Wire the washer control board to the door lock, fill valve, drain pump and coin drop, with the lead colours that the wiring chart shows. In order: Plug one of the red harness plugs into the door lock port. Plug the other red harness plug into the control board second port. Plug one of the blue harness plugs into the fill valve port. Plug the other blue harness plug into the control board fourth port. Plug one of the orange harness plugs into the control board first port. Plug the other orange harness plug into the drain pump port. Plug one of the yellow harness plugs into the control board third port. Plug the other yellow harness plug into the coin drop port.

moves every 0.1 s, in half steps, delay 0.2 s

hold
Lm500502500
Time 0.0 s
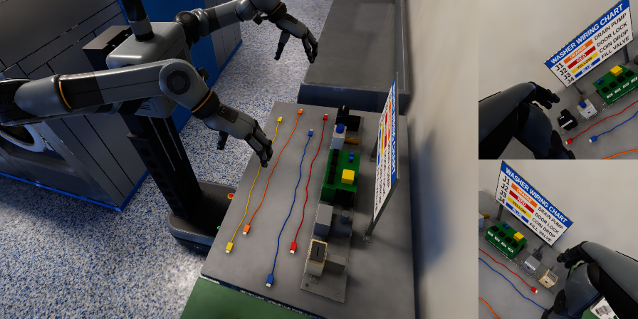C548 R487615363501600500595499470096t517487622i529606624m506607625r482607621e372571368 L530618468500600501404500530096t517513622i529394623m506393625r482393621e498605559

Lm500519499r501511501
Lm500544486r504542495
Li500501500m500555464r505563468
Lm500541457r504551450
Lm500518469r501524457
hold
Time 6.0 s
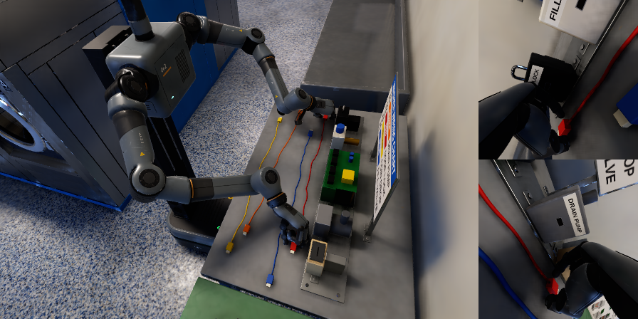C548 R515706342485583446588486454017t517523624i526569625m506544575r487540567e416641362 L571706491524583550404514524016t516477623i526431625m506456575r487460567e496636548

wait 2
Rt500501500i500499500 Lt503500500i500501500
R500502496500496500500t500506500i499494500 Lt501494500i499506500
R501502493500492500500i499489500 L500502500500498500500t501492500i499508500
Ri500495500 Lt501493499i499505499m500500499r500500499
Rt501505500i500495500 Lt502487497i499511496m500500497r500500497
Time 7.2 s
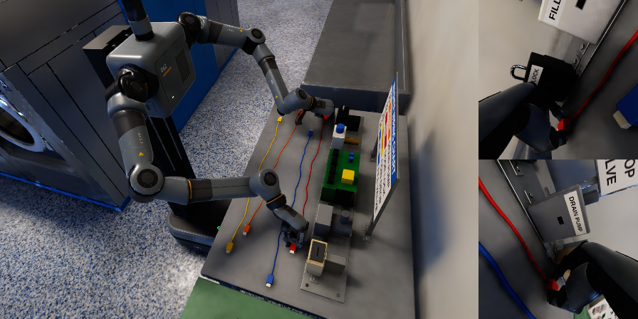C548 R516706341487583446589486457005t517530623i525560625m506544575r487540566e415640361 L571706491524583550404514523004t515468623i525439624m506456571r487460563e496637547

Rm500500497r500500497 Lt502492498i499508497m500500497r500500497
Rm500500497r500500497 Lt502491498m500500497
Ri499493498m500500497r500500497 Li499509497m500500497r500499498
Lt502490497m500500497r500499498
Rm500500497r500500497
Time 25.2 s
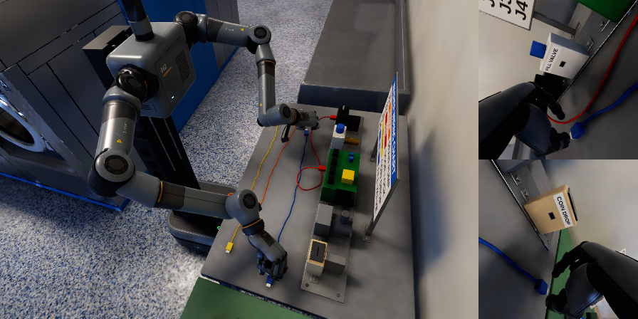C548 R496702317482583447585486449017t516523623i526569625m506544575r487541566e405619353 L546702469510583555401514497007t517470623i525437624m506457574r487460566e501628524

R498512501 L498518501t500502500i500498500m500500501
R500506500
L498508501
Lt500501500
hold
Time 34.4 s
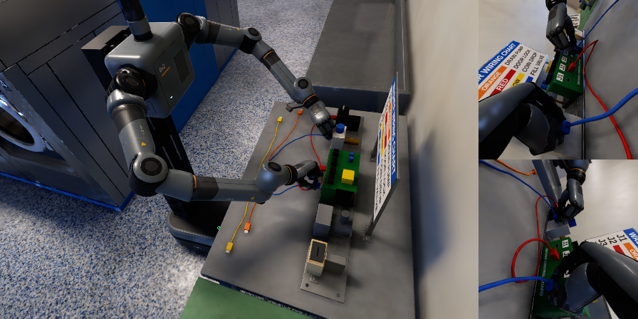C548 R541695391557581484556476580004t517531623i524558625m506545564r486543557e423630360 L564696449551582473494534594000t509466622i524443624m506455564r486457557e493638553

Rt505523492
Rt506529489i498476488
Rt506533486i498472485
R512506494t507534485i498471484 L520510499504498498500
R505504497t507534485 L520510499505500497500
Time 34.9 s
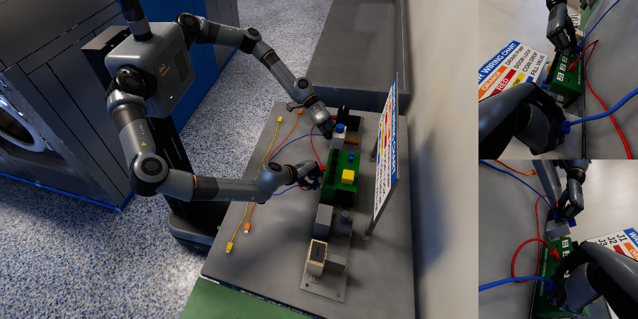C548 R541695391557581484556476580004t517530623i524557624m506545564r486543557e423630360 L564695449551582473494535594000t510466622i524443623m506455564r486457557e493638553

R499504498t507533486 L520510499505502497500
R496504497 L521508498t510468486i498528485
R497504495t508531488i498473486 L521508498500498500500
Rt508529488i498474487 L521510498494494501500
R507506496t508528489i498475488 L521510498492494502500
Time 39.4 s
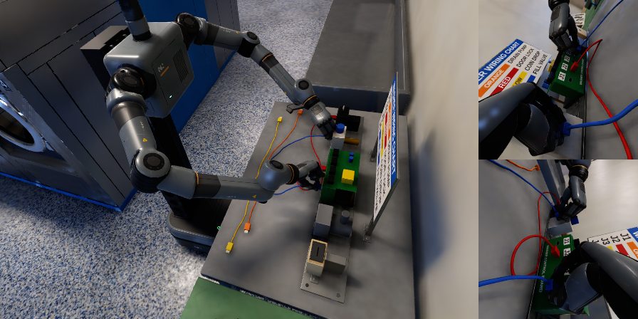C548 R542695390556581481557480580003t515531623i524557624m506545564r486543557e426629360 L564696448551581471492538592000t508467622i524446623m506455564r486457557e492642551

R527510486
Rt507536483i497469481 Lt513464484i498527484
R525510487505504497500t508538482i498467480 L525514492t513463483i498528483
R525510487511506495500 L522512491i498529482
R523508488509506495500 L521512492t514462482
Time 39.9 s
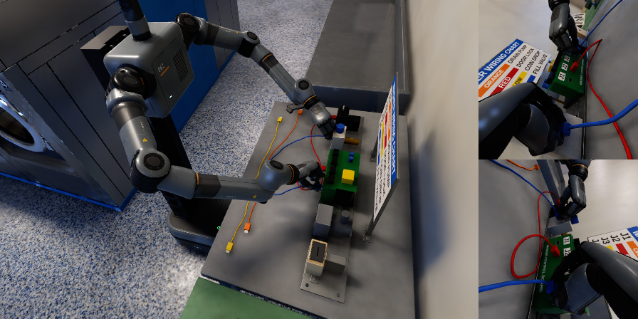C548 R543695390556581482557478579003t513531623i524556624m506545564r486543557e425629360 L564696448551581471492538592000t508467622i524446623m506455564r486457557e492642551

R521508489505504497500 L517510494
R522508491498500501500 L515508495
R521508489495498503500 L513506495
R522506491494498501500 L513506495
hold
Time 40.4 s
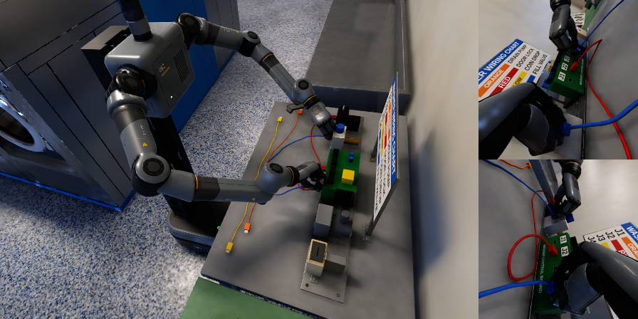C548 R543695390556581484559475577003t512531623i524555623m506545564r486543557e424631361 L564696448551581471492538592000t507467622i524446623m506455564r486457557e492642552

R520506490502502499500 L513506495
R520506490504504498500
hold
hold
R522506491505502497500 L515506494504502498500
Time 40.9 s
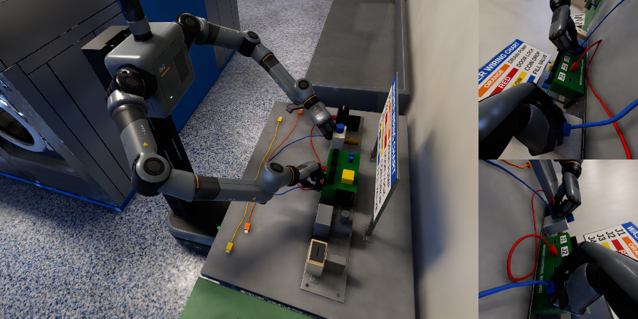C548 R543695390556581483559474576003t512531623i524555623m506545564r486543557e424632361 L564696448551581471492538592000t507467622i524446623m506455564r486457557e492642552

R522508491507506496500 L517506494506502499500
R522508491505506497500
L519508493500500500500
R522510491496498500500 L521508492494496501500
R524510490492496502500 L523510493491494505500
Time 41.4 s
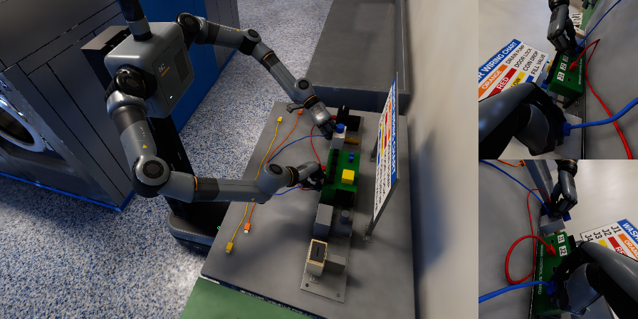C548 R543695390557581485561470573002t511531623i524555623m506545564r486543557e423634361 L564696448551582472492536593000t507467622i524446623m506455564r486457557e493640552

R526510489493498504500 L522510491
R526510489496500502500 L524510490
R525512487502502499500 L527512491502502499500
R527512486505502497500 L529512490504504498500
hold
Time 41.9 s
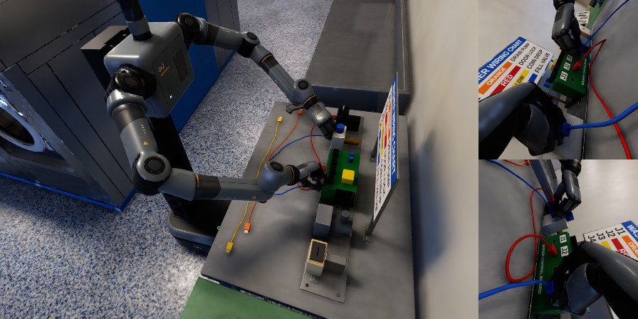C548 R544695390556581483561474575003t511530623i524554623m506545564r486543557e425632361 L564696448550581471489539591000t507467622i524446623m506455564r486457557e491643551

L529512490502502499500
hold
hold
R522510491t510538483i497470482 L525510492t513463483i498527483
R517508494 L519508493
R512506496t510536484i498472483 L515506495t513464484i498526484
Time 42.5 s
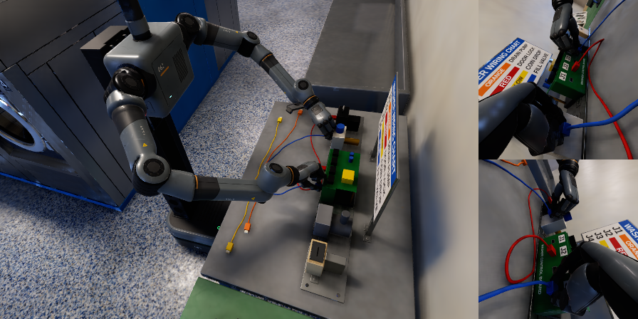C548 R543695390557581484561472574003t511530623i524554623m506545564r486543557e424634361 L564696448551581472490538592000t507468622i524446623m506455564r486457557e492642551

R506504499 L511504495
R502502499 L507502496t513465485i498525485
R498500501 L504500498
R497500504t511535485i498472483
L504500498
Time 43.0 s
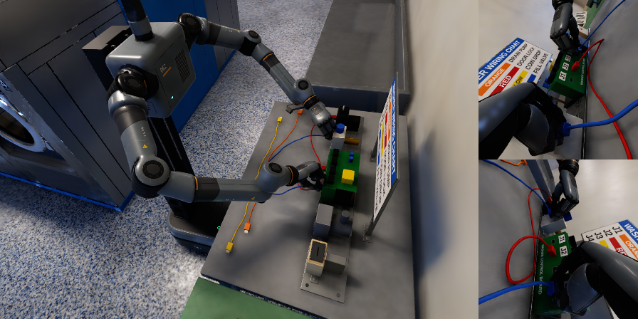C548 R543695390557581484561472574002t510531623i524554623m506545564r486543557e422633360 L564696448551581472490538592000t507467622i524446623m506455564r486457557e492641553

hold
hold
L500500500500500500500t514466486
hold
hold
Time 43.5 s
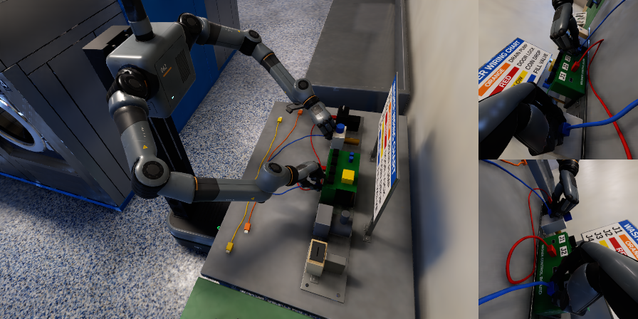C548 R543695390557581483561472574002t510531623i524554623m506545564r486543557e422633360 L564696448551582472490538592000t507467622i524445623m506455564r486457557e492641554

hold
L500500500500500500500
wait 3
R499500503t508525491i498480489 L502498499t510476492i498519491
R501500502t502508499i499494498 L503498496500502500500t503493499i500506498
Rt500499500i500501500 Lt500501500i500499500
R502500499t500499500i500501500 Lt500501500i500499500
Rt500499500i500502500 Lt500501500i500498500
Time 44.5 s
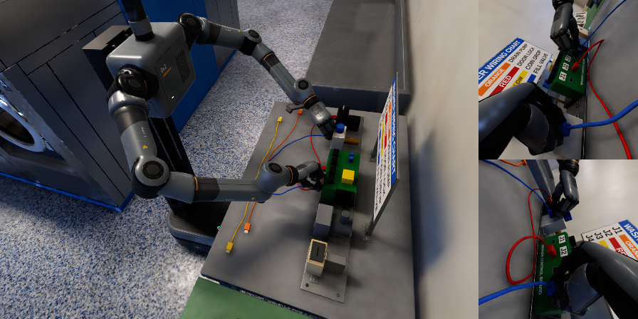C548 R543695390557581484561472574005t509529623i524555624m506545564r486543557e422633360 L564696448550582472490538592002t506469623i524445623m506455564r486457557e492640553

R502502499t500499500i500502500 L503500501502502499500t500501500i500498500
Rt502496499i500507500m500499502r500499502 L500500500507508496500t503506499i501493500m500500502r500500502
Rt506497500i501508501m500500506r500499505 L498500501514512493500t507509500i501487501m500500506r500502505
Rt507498500m500499507r500498506 L496500500516516492500t508507501i501489501m500502507
Rt505501501i500504501m500499507r500498506 L496500500516516492500t506502501i500495501m500501507r500502509
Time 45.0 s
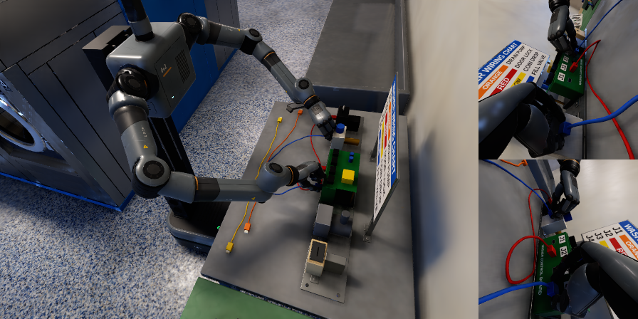C548 R543695390557581484561472574012t511525623i525562624m506544566r487542559e422633360 L564696448552581473496533594012t509475622i525436624m506456566r487458558e494637553

Rm500500505r500499505 L495500503519516493500t504499501m500500505
Rt502502500 L495498503519516493500m500499504r500500504
Rt502502500m500501502r500500502 L495500503516516492500
Rt502502500r500500501 L495500503514514493500
Rt502502500m500500501 L496500502509508495500
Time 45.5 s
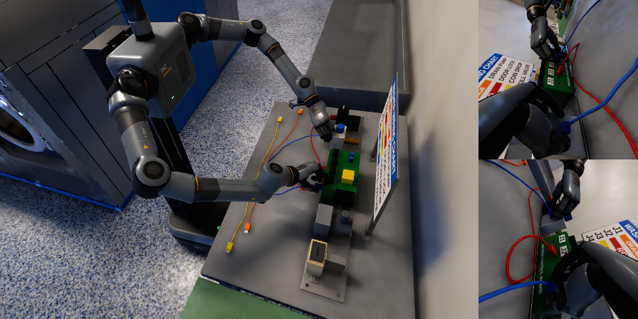C548 R543695390557581484561472574013t516525624i525566625m506544574r487540566e422633360 L563696449554581478513517598016t516476624i526431625m506456574r487460567e498628551

hold
Rt501503500
hold
Lt501497500i500501500
L503500501t500491500i499507500
Rt501503499 L506500499t500497500i499504500
L506500499t501494499i500506499m500500499r500500499
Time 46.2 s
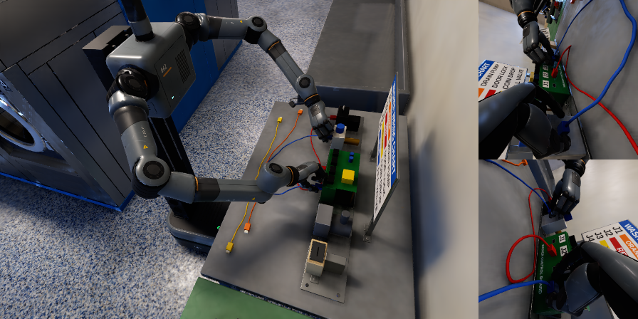C548 R543695390557581484561472574013t517526624i525566625m506544575r487540566e422633360 L562696449555581480517513598014t517475624i525432625m506456575r487460567e499626550

L504498498t501488496i499510496m500500497r500500497
L502498499t502478493i498519493
Lm500500497r500500497
Lm500500497r500500497
Lm500500497r500500497
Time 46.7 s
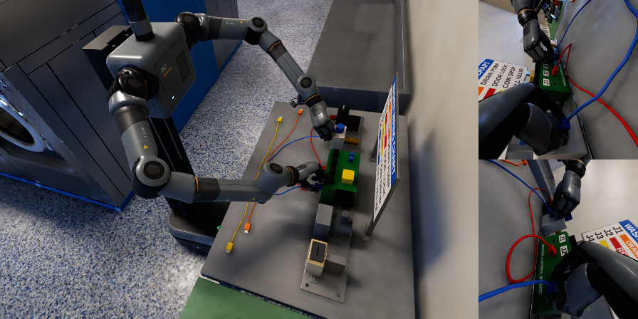C548 R543696390557581484561472574013t517526624i525566625m506544575r487540566e422633360 L564696449555581480517513598003t517468623i525440623m506456572r487460564e499626550

Lt503481493i499516493m500500497r500500497
Lm500500497r500500497
Rt501504499
Lm500500497r500499498
L499500498t504477491i499519491m500500497r500499498
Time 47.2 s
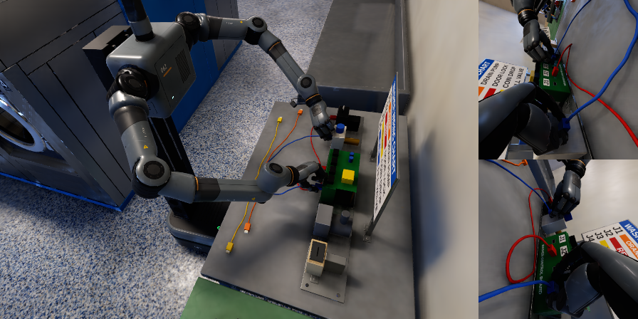C548 R543696390557581484561472574013t517526623i525566625m506544575r487540566e422633360 L564696449555581480517513598003t516468623i525440623m506456567r487459559e499626550

L499502498491500496500t504473489i498524489
L501506502482498491500t505472488i498524488m500499498r500499499
L504506503487496491500t505471488
Rt501504500 L508504498495496496500i498524488r500499499
L510502497
L512502496502500499500
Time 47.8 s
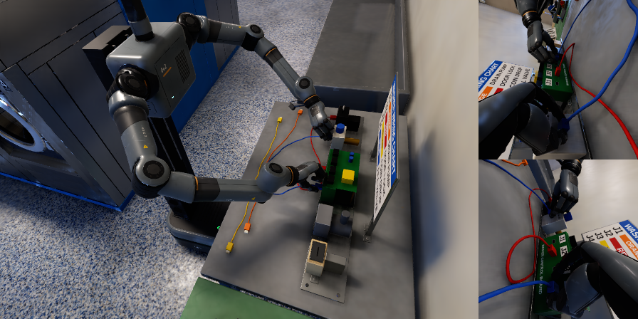C548 R543695390557581484561472574013t517526623i525566625m506544575r487540566e422633360 L564696449559576474516521597003t515467622i525441623m506455563r487458557e494636553

Rt501505499 L515504495
L518504495497498499500
hold
R504502500
hold
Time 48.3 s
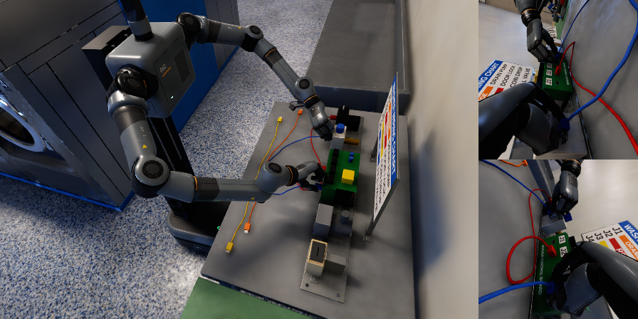C548 R543695390557581484561472574012t516526624i525566625m506544575r487540566e422633360 L564696449559576474515521597003t515467623i525441623m506455563r486457556e494636552

hold
Rt502504499 L510504497
L505502497
L502502499t507472488
L499500498
L495500498
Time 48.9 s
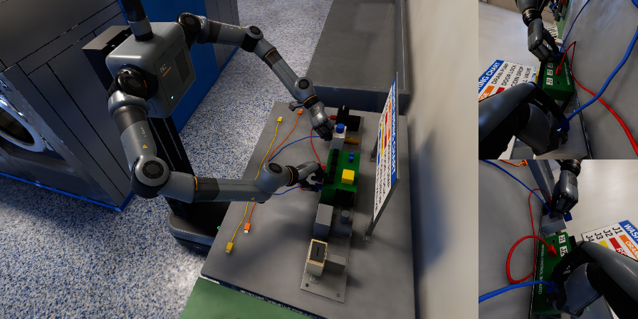C548 R543695390557581484561472574012t517526623i525566625m506544575r487540566e422633360 L564696449560576474515521597003t515467623i525441623m506455563r486457556e494636553

L492498497
L492498497
hold
hold
R488488504 Lt504485495i499513495
R475478504500502500500t500504500 Lt500501500i500501500
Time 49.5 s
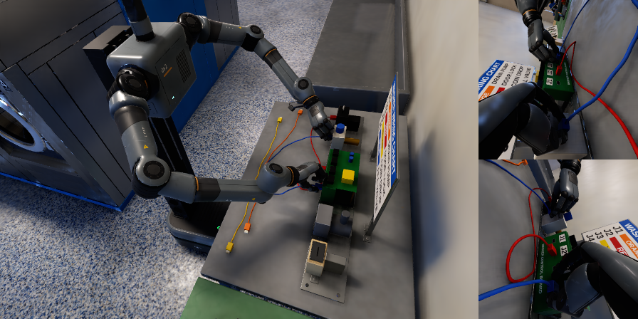C548 R543696390557581484561472574012t517527623i525566625m506544575r487540566e422633360 L564696449560576475514521597003t515467623i525441623m506455563r486457556e494636553

R460468500500508500500t500503500 Li500499500
R446464491501518502500 L491496500t500501500i500499500
R439470482499528503500t500498500 L485488505t500501500i500498500
R441476476499534503500t499497500 L480480513501498502500t500501500i500497500
R444482474500536504500 L474470524501488502500t502506500i501493501m500501504r500501504
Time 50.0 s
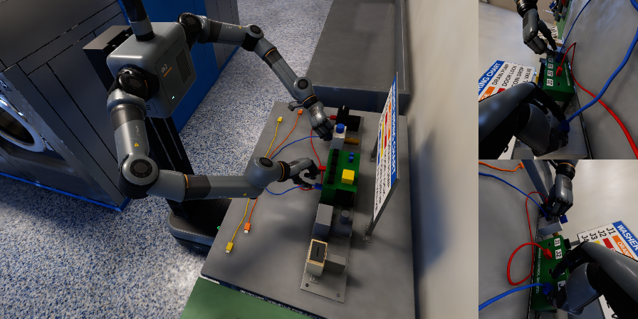C548 R534689389554581478568473568009t517530623i525566625m506544575r487540566e413622355 L562695449560576474515521597007t514471623i525439624m506455563r486457556e494634555

R449486474498538505500 L473466536501478502500m500502507r500501505
R454490476498538505500t500499500 L476470541501470502500m500501508r500500506
R457492477498536505500 L480476544499466503500i500498500m500500506r500501506
R459494476498536505500 L484484544500464504500m500500505
R459496476498538505500 L488488542502462504500i500499500m500500503r500501504
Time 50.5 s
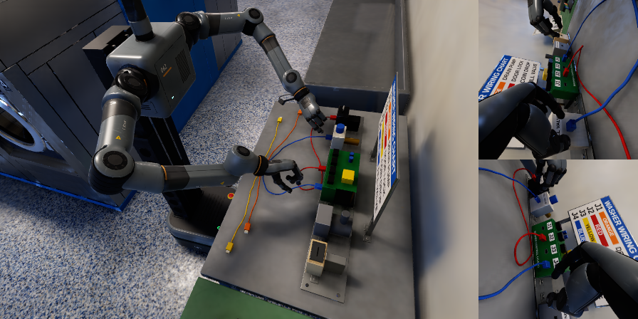C548 R519684381540583461588476540012t517527623i525566625m506544575r487540566e405613352 L556687458562577486496521598015t516476623i525432625m506457571r487458562e496615562

R461498477497538504500 L491492540502462504500
R462498479497536504500e502490499 L491494540502464504500
R462496479498536505500e500494500 L492496538502464504500
R460496478498536505500 L491494536502462504500
R457500477498536505500 L490496534500462504500
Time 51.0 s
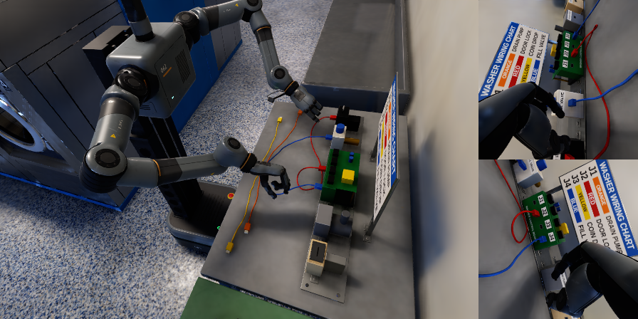C548 R507684374520584449598480507012t517526623i525566625m506544575r487540566e403610352 L552685471560579508461520590016t516477623i526431625m506456574r487459567e495606564

R459502476497538504500 L490498534499464503500
R457502477497538504500 L493498535501464502500e502498495
R454506476498538505500e504500500 L494500537502462504500e505498493
R451510474498536505500 L491500536502462504500e505502493
R450514472498536505500 L489500535502464504500e503504492
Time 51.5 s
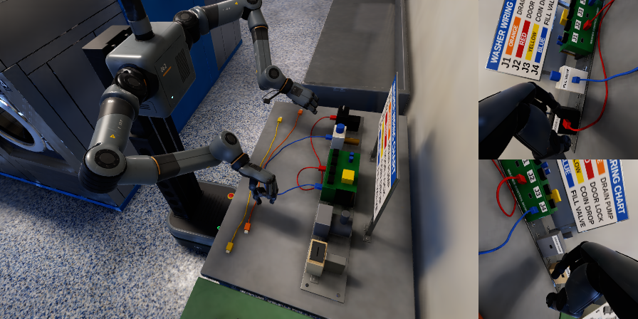C548 R494684368498584445595484472012t517526623i525566625m506544575r487540566e403611352 L550684482551581529432518571016t516477623i526431625m506456574r487459567e496605563

R451528474500534504500 L490504537501464502500e506504495
R457536477499528503500 L489506539499462503500e504506494
R469540484499516503500 L489512544500462504500e503508496
R486536494498506501500 L489518544502464504500e504512494
R495522498 L488528542502464504500e504518491
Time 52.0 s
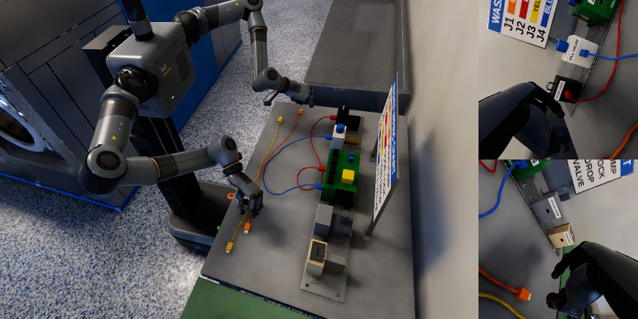C548 R480691361479583449583487445012t517526623i525566625m506544575r487540566e402614352 L546685493535583544411516542016t516477623i526431625m506456574r487459567e496607562

R498508501 L489536539500468504500
L492540529501480502500
L496538513500490500500
L498524505500496500500
hold
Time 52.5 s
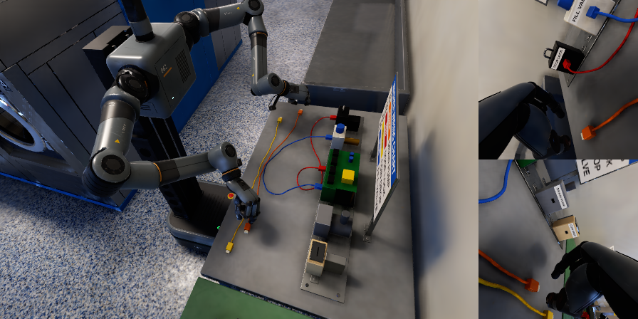C548 R479695361478583448582487444012t517526623i525566625m506544575r487540566e403616352 L543694503520583552402513517016t516477623i526431625m506456574r487459567e497613561

hold
hold
hold
R504516498500490500500t500499500i500501500 L503516505500506500500
R507532496501480497500 L505532511499512498500
R504538498501478497500i500501500 L505538509499512498500
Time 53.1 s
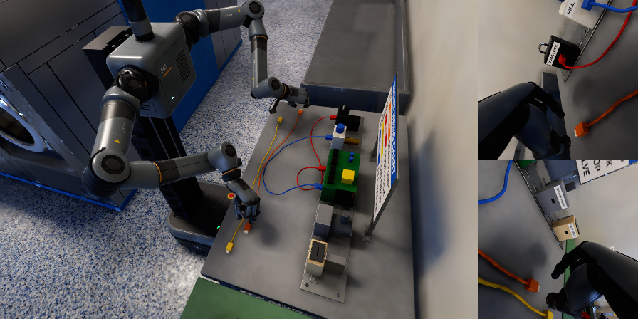C548 R479695361479583448583487446012t517526623i525566625m506544575r487540566e402616352 L543696503520583552402513517016t516477623i526431625m506456574r487459567e497614561

R500538500499482498500 L500538504499510498500e499512498
R500532500 L498532501499506498500
R500524500 L500522500
R500512500 L500512500
R500504500
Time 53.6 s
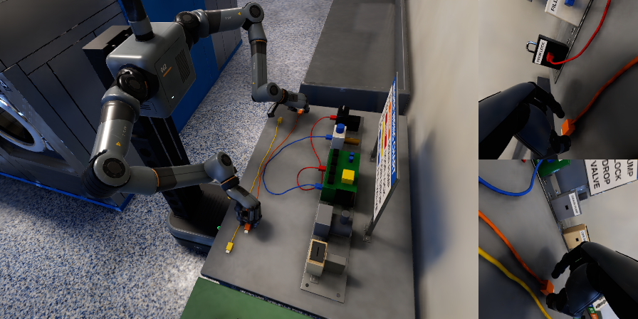C548 R480705360487583445590486458014t517526623i525567625m506544575r487540566e401619353 L544706505525583550404514525016t516477623i526431625m506456574r487459567e496617561

Lt502500501
Lt503500501
hold
Lt504501501
Rt500504500i499495500 L502504504t503495500i500504500
L502502504500498500500t502490500i499510500
R501500497t500504500i499495500 Lt502496500i500502500
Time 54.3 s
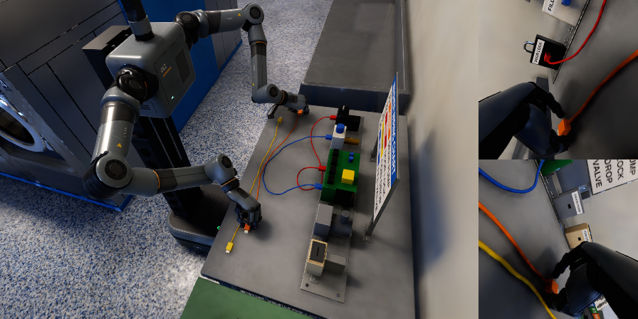C548 R480706360487583446590486458013t516526623i525567625m506544575r487540566e401619353 L544706505525583550404514525016t515476623i525431625m506456574r487459567e496617561

Rt500504500i499495500 Lt502490498i500507498m500500498r500500498
R500502500 L503502501t502484495i499513495m500500497r500500497
Rt501500500i500498499 Lt503481494i499517494m500500497r500500497
Rt501506498i499492497m500500499r500500499 Lt502487496i499513495m500500497r500500497
Rt502513496i499486494m500500497r500500497 L500502500t502493499i499508498m500500497r500500497
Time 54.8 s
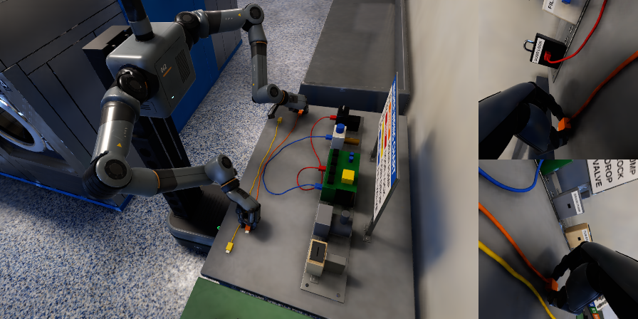C548 R480706360488583445590486458006t516530624i525561626m506544575r487540566e401619353 L544706505525583550404514524003t516467623i525439624m506456572r487459564e496617561

Rt502517494i499483493 Lt503495499i500506499m500500497r500500497
Rt502513496i499486495m500500497r500500497 Lt503494498m500500497r500500497
R501500502t502508498i499491497m500500497r500500497 L500502500t503491497i499508497m500500497
Rt503505499i500493498m500500497r500500497 Lt502489497i499510497m500500497r500499497
Rm500500497r500500497 Lt503487497i499512496m500500497
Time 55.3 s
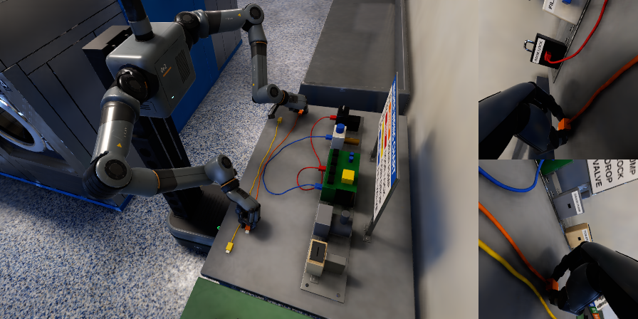C548 R480706360488583445590486458003t515532623i525560624m506544571r487540563e401619353 L544706505525583550404515524003t516468623i525439624m506456568r487459560e496617561

R500500500m500500497r500500497 Lt503485496i499513495m500499498r500499498
Rm500500497 Lt504484495i499515494m500499498r500499499
Rm500500497r500501498 Lr500499499
R500498500t501508498i499492497m500500497 L500500500t504482494i499517493
R502488499i499491497r500501499 L499486498t504481493i498518492
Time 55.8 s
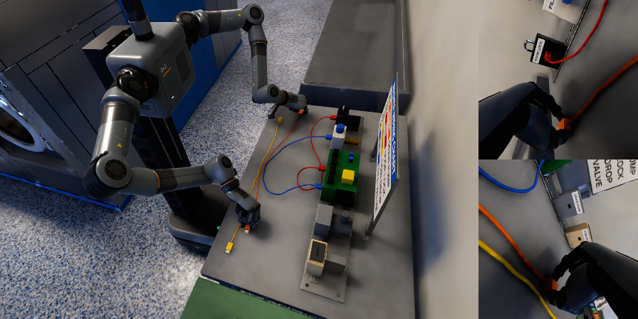C548 R480706360487583445590486458005t516531623i525560625m506544566r487540558e401619353 L544706505525583550404515524003t515467623i525440624m506455564r487458557e496617560

R504474500t502509498m500501498r500501499 L499470494t504484495i499515494
R505460502500490500500r500501499 L500456482500506500500t504490498i499509497
R509454500499478498500 L498448470500514500500t504493498i499507498e503470501
R514456502499470498500 L496450453499524498500e504470498
R519464502500468500500 L496458439501530497500e505476493
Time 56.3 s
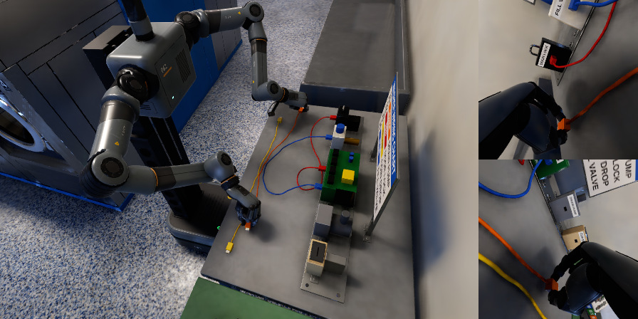C548 R481700360490583445592486463005t516531623i525560625m506545563r487542557e398614352 L544699502526583549405514527003t515467623i525439624m506455563r486457557e496613561

R521470501500468500500 L497468437502534499500
R523476502499468498500t502510498i499490497r500501500 L496478439500536500500
R526480502499468498500t502509498i499491497 L495484442499536498500
R526482502501468497500i499489496 L494488445499536498500
R526486502501468497500i499490497 L494490449499536498500e504488494
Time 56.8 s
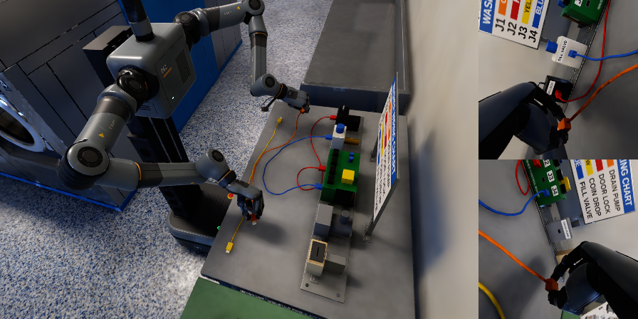C548 R487691360508582444599485492005t516531623i525560625m506545563r486543557e392605352 L544690486541582539418515555004t516467623i525439625m506455563r486457557e498609559

R525490501499468498500t503511497i499488496 L492494450499536498500t502490497i499510496
R527492500500468500500t503513496i499486495 L494496449499536498500t502492498i499508497
R528494502500468500500t504515495i499484493 L495496451500534500500t502491498i499509497
R529494503499468498500t504517494i499482492 L495496451500536500500t503489497i499511496
R527496504501468497500t504519493i498481491 L492498450499536498500t502492498i499507498
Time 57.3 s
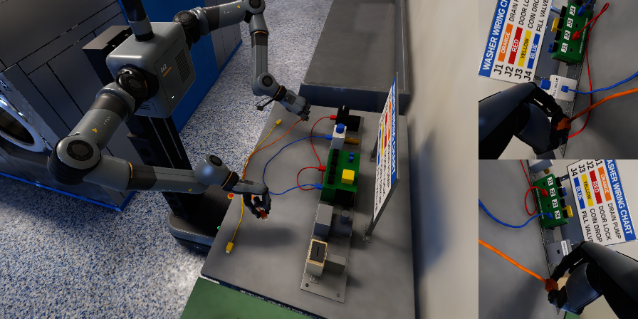C548 R496687361526582448596484523004t516532623i525559625m506545563r486543557e390602352 L542688471553582523441516579004t516467623i525439624m506455563r486457557e499607557

R527498504501468497500t504518494i499483493 L492498450499536498500t503490497i499510496e504498487
R527498504500468500500t504511497i499490496 L492500450499536498500t502492498i499508497e506498486
R527500504500470500500t504513496i499487495 L493500452499532498500t503490497i499510496
R527502509500472500500t504511497i499489496 L494500458500528500500t503488496i499512496
R527504509500472500500t504513496i499487495 L494502454500530500500t503490497i499510497
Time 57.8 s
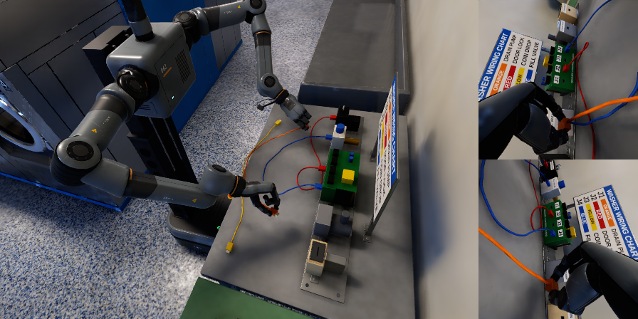C548 R504686363541581458584483551004t516532623i525559625m506545563r486543557e391606352 L541688456559581504471517594004t516467623i525439624m506455563r486457557e500607554

R530504505499470498500t503508498i499491497 L492502445499534498500t502492498i499507498
R531508500499470498500t503511497i499489496e497598513 L496506439499534498500i499509497
R538508499499468498500t503513496i499487495e514586515 L498508429500536500500t503489497i499511496
R541510497499468498500t503515495i499485494e531570516 L504514428498532501500t503487496i499513495
R547514496501468497500t503517495i498483493e547560517 L511518429498524501500t504484495i499515494
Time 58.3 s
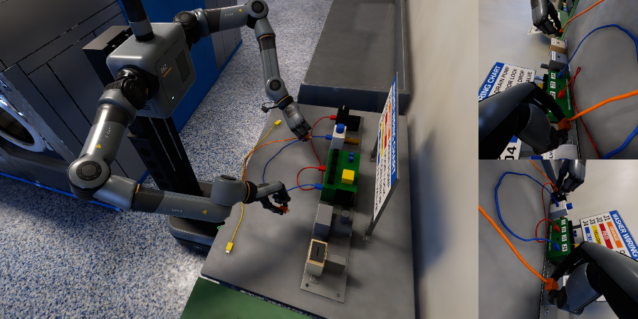C548 R512688364552580470567484572004t516531623i525559625m506545563r486543557e391627354 L539688440558580486502517599004t516467623i525439624m506455563r486457557e502612546

R547518496499476498500t504519494i498480492e551548517 L518520439500514500500t504482494i499517493
R542518494500488500500t504520493i498480491 L525520451t504480493i499519492
R534514492t505517495i499483493 L527518468
R526510494t504510497i499489496 L523514484
R516508496t504508498i499492497 L516508492t505484495i499516494
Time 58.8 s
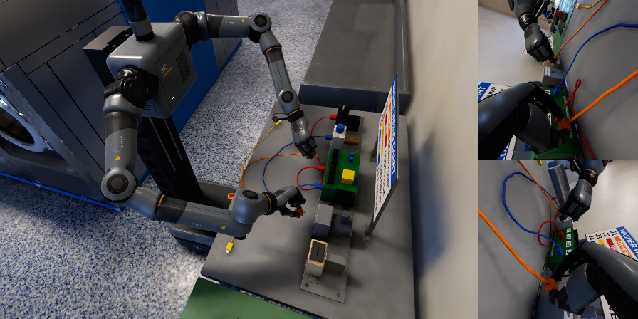C548 R524693362557580482550483585003t515532623i525559625m506545563r486543557e403639358 L544694423555580477517516597002t515466623i525440624m506455563r486457557e503621533

R506502499 L507502496t504491498i499510497
Lt504493498i499507497
Ri499491497
Li499508497
R500500500 L501500502i499508498
